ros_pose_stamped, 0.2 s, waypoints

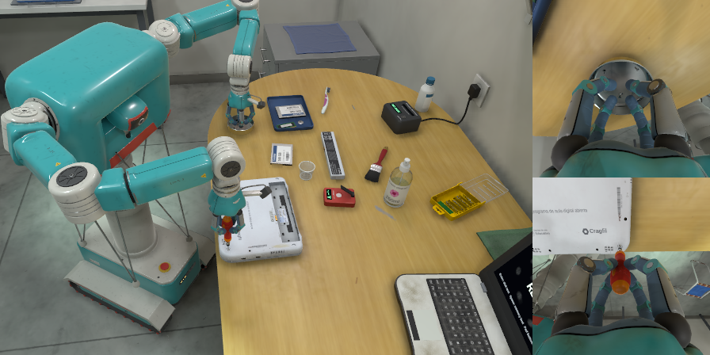R 570 -205 878, -1 -1 -100, -19 -98 1, 17, tips 0 -16 122, 14 0 122, 0 15 122, -16 0 122. L 333 292 775, 0 0 -100, 58 -82 0, 22, tips 0 17 123, 18 0 123, 0 -18 123, -18 0 123. Base. Camera 921 -764 1674, -30 65 -69, 90 44 3
right_pose: {position: {x: 0.5702, y: -0.2050, z: 0.8782}, orientation: {x: 0.995, y: -0.096, z: -0.005, w: 0.007}}
right_gripper: {position: 0.0170}
right_thumb: {thumb_x: 0.0000, thumb_y: -0.0159, thumb_z: 0.1216}
right_index: {index_x: 0.0141, index_y: 0.0000, index_z: 0.1221}
right_middle: {middle_x: 0.0000, middle_y: 0.0145, middle_z: 0.1221}
right_ring: {ring_x: -0.0164, ring_y: 0.0000, ring_z: 0.1221}
left_pose: {position: {x: 0.3326, y: 0.2924, z: 0.7751}, orientation: {x: -0.953, y: -0.302, z: 0.001, w: 0.001}}
left_gripper: {position: 0.0219}
left_thumb: {thumb_x: 0.0000, thumb_y: 0.0175, thumb_z: 0.1228}
left_index: {index_x: 0.0178, index_y: 0.0000, index_z: 0.1230}
left_middle: {middle_x: 0.0000, middle_y: -0.0179, middle_z: 0.1234}
left_ring: {ring_x: -0.0176, ring_y: 0.0000, ring_z: 0.1234}
base: {forward: 0.0000, left: 0.0000, turn_left: 0.000}

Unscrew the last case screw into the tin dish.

right_pose: {position: {x: 0.5702, y: -0.2047, z: 0.8785}, orientation: {x: 0.995, y: -0.095, z: -0.005, w: 0.007}}
right_gripper: {position: 0.0019}
right_thumb: {thumb_x: 0.0000, thumb_y: 0.0074, thumb_z: 0.1065}
right_index: {index_x: -0.0160, index_y: 0.0090, index_z: 0.1000}
right_middle: {middle_x: 0.0060, middle_y: -0.0205, middle_z: 0.0931}
right_ring: {ring_x: 0.0138, ring_y: 0.0100, ring_z: 0.1010}
left_pose: {position: {x: 0.3325, y: 0.2924, z: 0.7751}, orientation: {x: -0.953, y: -0.302, z: 0.001, w: 0.001}}
left_gripper: {position: 0.0218}
left_thumb: {thumb_x: 0.0000, thumb_y: 0.0170, thumb_z: 0.1228}
left_index: {index_x: 0.0179, index_y: 0.0000, index_z: 0.1230}
left_middle: {middle_x: 0.0000, middle_y: -0.0180, middle_z: 0.1234}
left_ring: {ring_x: -0.0177, ring_y: 0.0000, ring_z: 0.1233}
